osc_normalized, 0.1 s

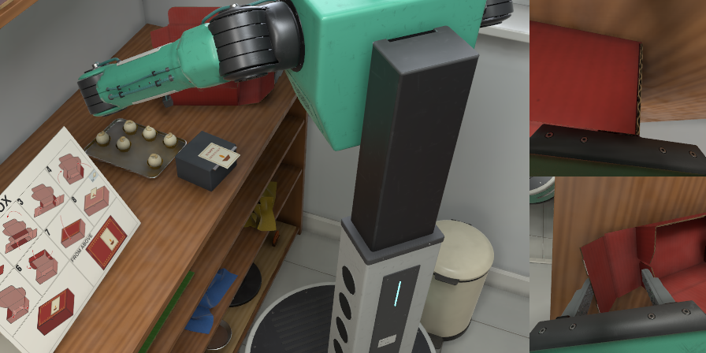R 618 12 887, 13 32 -94, 34 88 34, 73. L 746 261 847, 66 -25 -71, 37 93 1, 6. Base. Camera -882 567 1999, 68 -25 -69, -35 -93 -1

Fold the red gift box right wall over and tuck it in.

[0.021, 0.048, 0.051, -0.007, 0.001, 0.001, -0.32, 0.000, 0.000, 0.000, 0.000, 0.000, 0.000, 0.87, 0.000, 0.000, 0.000]
